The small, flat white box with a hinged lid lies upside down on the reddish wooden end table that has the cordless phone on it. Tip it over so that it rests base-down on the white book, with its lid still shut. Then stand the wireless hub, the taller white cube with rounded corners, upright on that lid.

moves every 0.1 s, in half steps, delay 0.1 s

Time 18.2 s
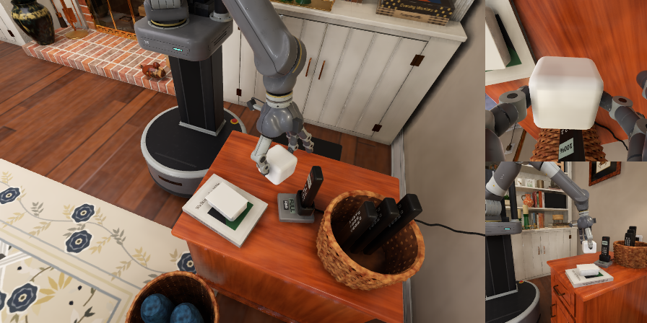C550 R523629362512598487573500568074t500449675i530594676m500547678r470598675e456505427

R406498455500488500500
R406500452500488500500
R412502452501490501500
R424504456501492501500
R444508465500494500500
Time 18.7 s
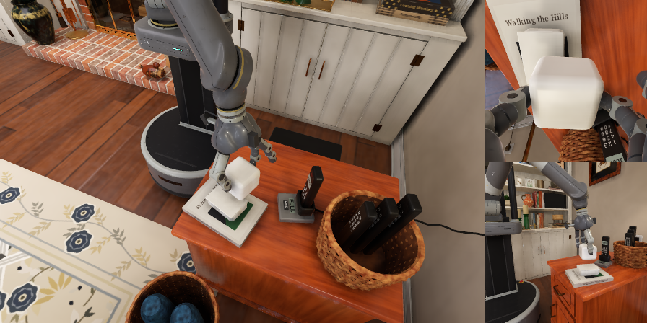C550 R499630349513599489565500576074t500449675i530594676m500547678r470598675e440507422

R465512475
R483510488
R494502497
hold
hold
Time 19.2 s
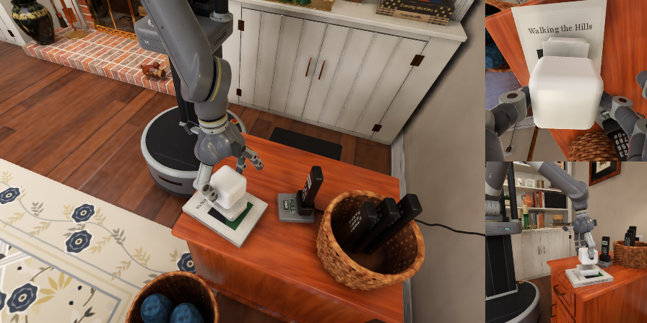C550 R494632345513599489565500576074t500449675i530594676m500547678r470598675e437509420

hold
R500510500
R500520500500498500500
R500522500
R500518500
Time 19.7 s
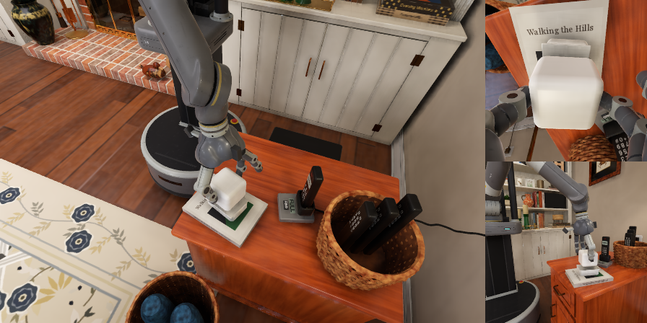C550 R494635345513599489564500577074t500449675i530594676m500547678r470598675e437511419

R500512500
R500508500
hold
hold
R500500500t500512499m500483498r500499500
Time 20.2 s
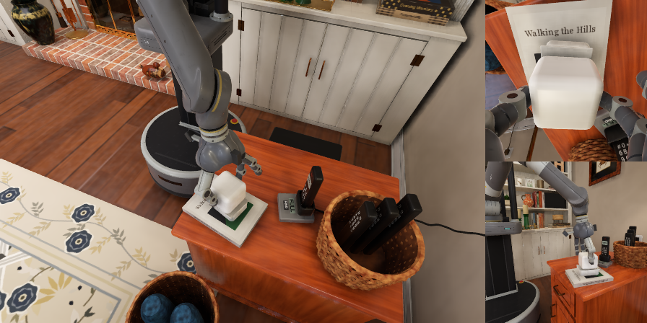C550 R494638345513599489564500577074t500449675i530594676m500547678r470598675e438512418

Rt500504500m500494500
Rt500499500m500501500r500501500
Rt500498500m500502500r500501500
Rt500497500m500503500
Rt500496500m500503500
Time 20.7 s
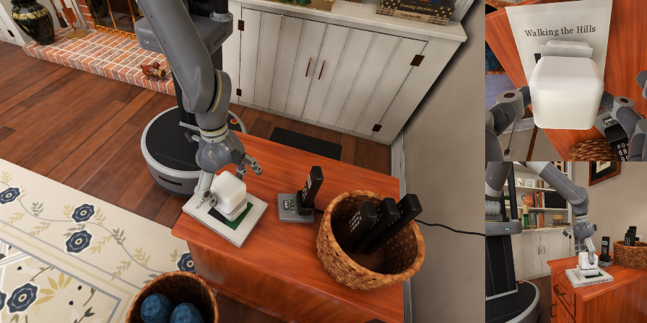C550 R494638345513599489564500577079t500447676i530594676m500549678r470599675e438512418

R499496501t500487500i500513493m500512500r500513492
R499480501t500489500i500522488m500512500r500519488
R500458500r500519487
R500430500i500513492r500513490
R499410499i500511492r500508493
